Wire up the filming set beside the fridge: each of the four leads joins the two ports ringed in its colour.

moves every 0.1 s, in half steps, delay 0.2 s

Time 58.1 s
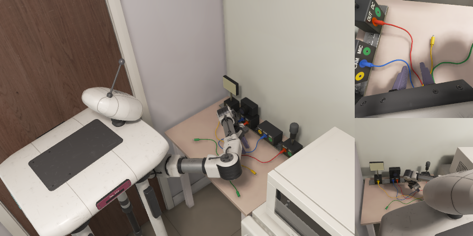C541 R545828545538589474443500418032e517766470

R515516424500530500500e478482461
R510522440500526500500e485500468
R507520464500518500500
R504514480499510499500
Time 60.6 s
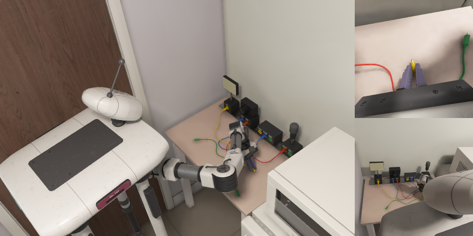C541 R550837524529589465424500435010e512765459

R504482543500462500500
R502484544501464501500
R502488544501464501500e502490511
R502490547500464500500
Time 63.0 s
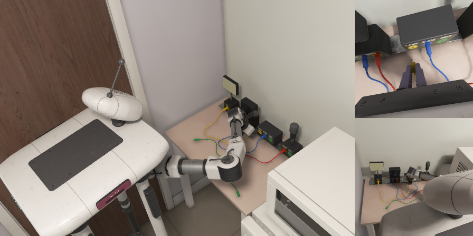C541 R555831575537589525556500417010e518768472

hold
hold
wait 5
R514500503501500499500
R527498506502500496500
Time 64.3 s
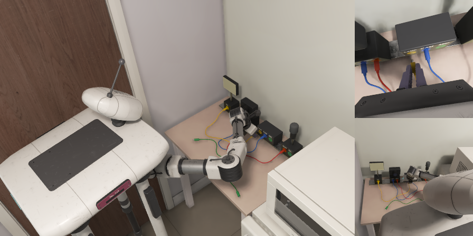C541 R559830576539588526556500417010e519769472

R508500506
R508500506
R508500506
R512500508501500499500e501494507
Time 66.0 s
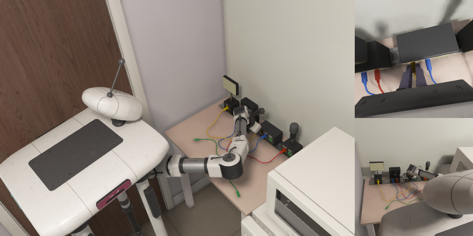C541 R564830579539588527557500418010e520770476

R501500501
hold
R500498500
R497490500
R495478494500502500500
R491474484500510500500
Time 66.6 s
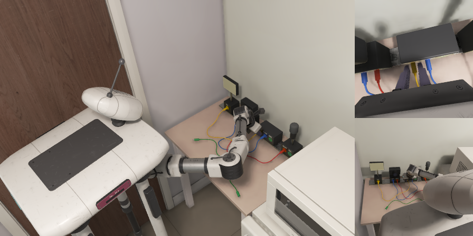C541 R564830579539588527557500418021e520770476

R484474471500520500500
R479482457500528500500e488474478
R476490444500534500500e486472475
R475498434499538501500e485478468
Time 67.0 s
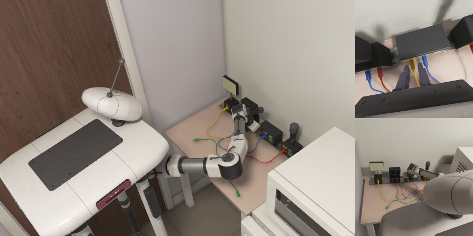C541 R562826576541588524550500414021e519767473

R475502434499538501500e485484468
R475504434500538500500e484486471
R475506434500538500511e484488471
R475504434500538500500e484488474
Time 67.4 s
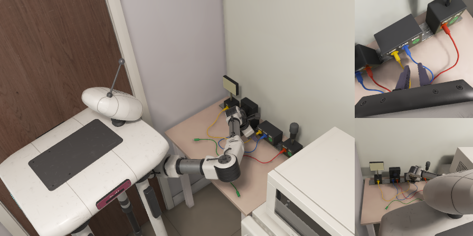C541 R557825563545588512526500403021e515762467

R475504434499538501500
R475504434499538501500
R473504435500538500500
R473504435500538500500e483490475
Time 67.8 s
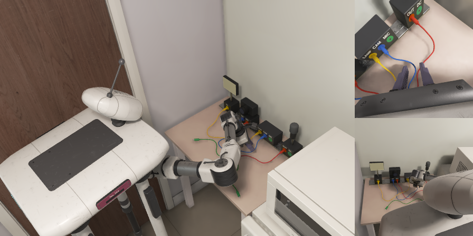C541 R551826547546589498495500400032e511759459

R473504435499538501500e481488474
R473504435499536501500e481492474
R473504435500536500500e480496472
R472504434500538500500e479496471
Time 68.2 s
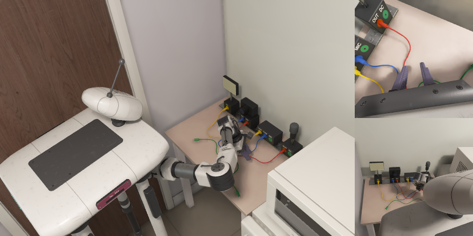C541 R546827535544589487470500404032e508758454

R471506435499538501500e479496471
R472504436499538501500e477498469
R472504436500538500500e475498469
R471506435500538500500e472498466
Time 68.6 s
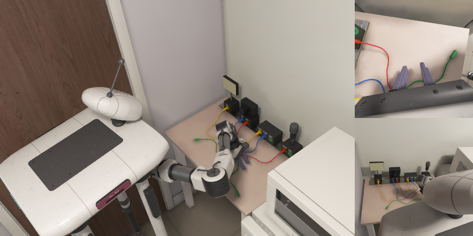C541 R540828521539589475445500416032e503757447

R471506435500538500500
R472508436500538500500
R472512439500538500500
R472518442499536501500
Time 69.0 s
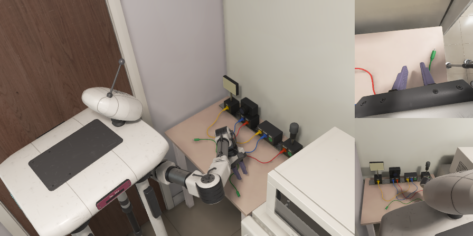C541 R534829507530589466424500435032e497757440

R474522448499532501500e477506478
R483520464500524500500e484502485
R491514481500514500500
R497508494500506500500
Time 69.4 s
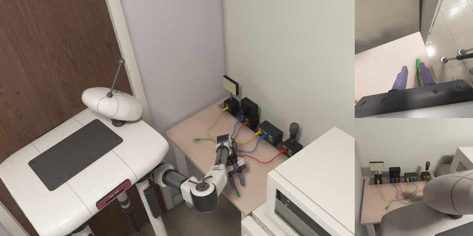C541 R528833494520589459410500457032e491759434

hold
R500500500
hold
R500502500
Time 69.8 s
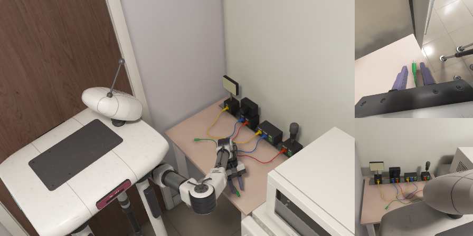C541 R527835492517589458407500463032e490760433

R501514501
R503528503500502500500
R503530503
R501524501500500500468
R500514500500500500500
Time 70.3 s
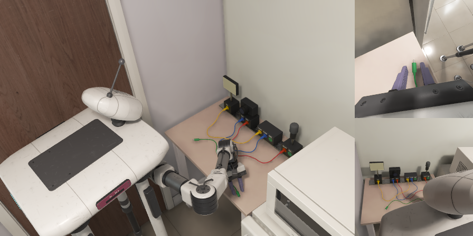C541 R528838492516589458407500464032e492761433

R500506500
R500504500
hold
hold
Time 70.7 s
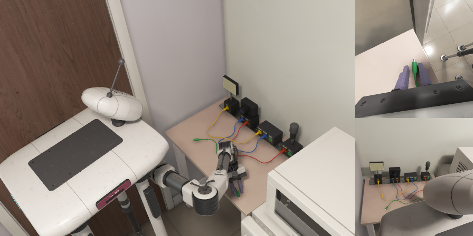C541 R528841492517589458407501464017e493763434

hold
hold
R503490503499494501500
R511476506500486503500
R523466514501476501500
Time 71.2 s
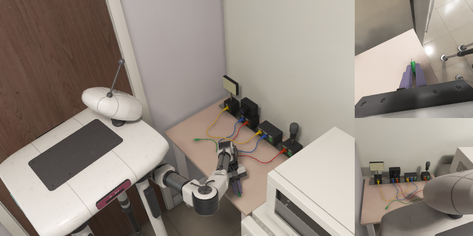C541 R528841492517589458407500463010e493763434

R532464520500466500500e496474504
R538470524500462500500e500476508
R543478526500462500500
R544484528500462500500
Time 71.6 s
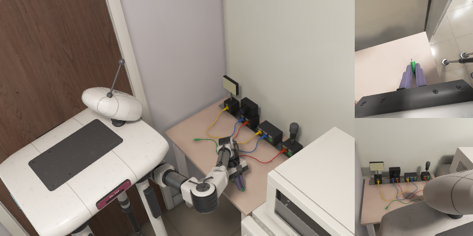C541 R533834496524589462416500445010e492760434

R544488530501462499500
R545492532501462499500
R547494531500462500500e507500505
R545494529500460500500e505498506
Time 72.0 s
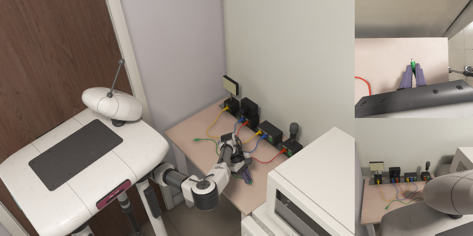C541 R542830502534589470435500424010e493758436

R545494529500460500500e505502506
R544494530501462501500e506506503
R545494532501462501500e507508505
R544494533500462500500e507508502
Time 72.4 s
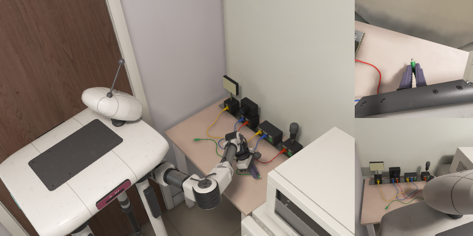C541 R552829508541589481459499409010e495758437

R542496532500462500500e510508508
R544494530500462500500
R542494532501462499500
R542496532503462500500
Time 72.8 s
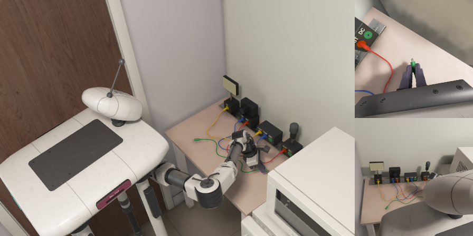C541 R562828515545589493486499401010e497760438

R542496532501460501500
R542498532500460500500e514510512
R541500533500462500500
R540502532500462500500
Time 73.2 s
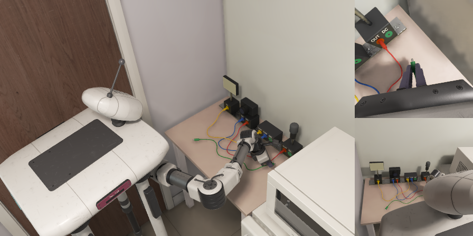C541 R571826522545589507515500401010e499764440

R540506532500462500500
R538514530500462500500
R534520529500462500500
R524518521500474500500e515518516
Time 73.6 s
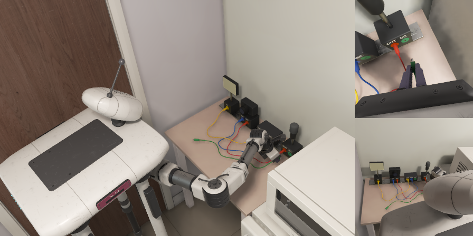C541 R579827529541589519542500409010e503767443

R515512511501486499500
R507506505
hold
hold
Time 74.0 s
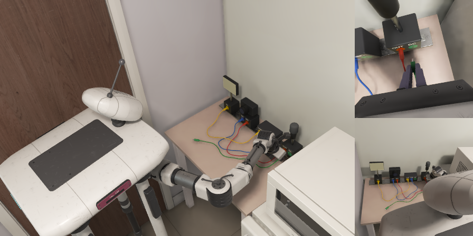C541 R584831533538589526556500417010e506772447

hold
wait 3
R514498501
R527498503501500499500
R528498507
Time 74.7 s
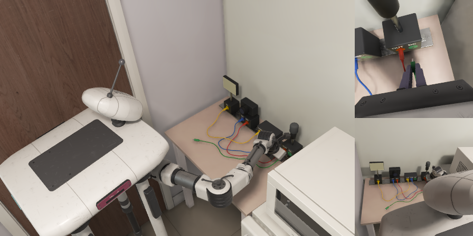C541 R584831533538589526556500417010e506772447

R521498508
R515498508
R513500505
R508500506
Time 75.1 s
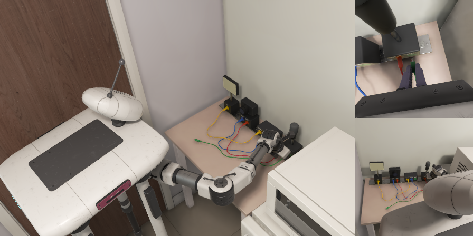C541 R590830534538589526556500417010e508774449

R507500505
R508500506500500497500
R512500508
R515500511
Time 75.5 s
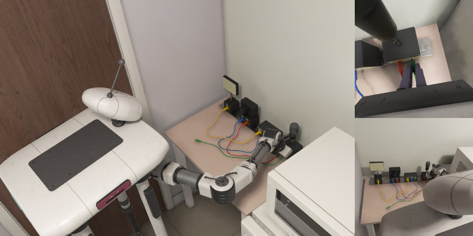C541 R592830535538589526556500417010e509774451

R515498511503500497500e507498510
R512498508
hold
hold
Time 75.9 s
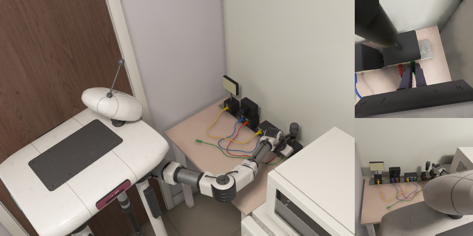C541 R593830536539588526556500417010e511774453

R506498503500500497500
R501498501
R500500500
R499498499500500500500
hold
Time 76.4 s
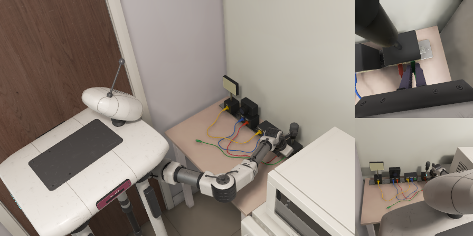C541 R593830536539588526556500417010e511774453

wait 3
R500500500500500500511
hold
R501500501
R500498500
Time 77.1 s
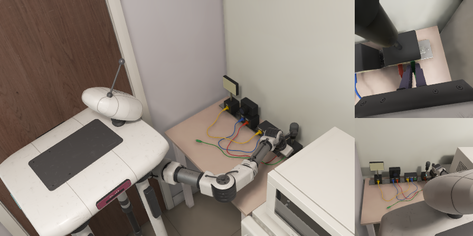C541 R593830536539588526556500417010e511774453

R499488499
R493480498500498500500
R480474502500490500500
R466474507500482500500
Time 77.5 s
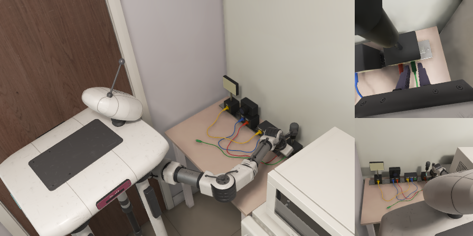C541 R593829536539588526556500417021e510774453

R445482517500472500500e483494475
R431492528501466501500e484500477
R426498538501462501500e488506481
R426502538501462501500e493506490
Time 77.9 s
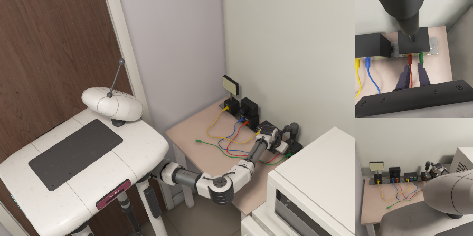C541 R584824539534588532569499427021e508772449

R426506538500462503500
R425506536499462501511
R425504539500462500500
R426504538501462501500e499514496
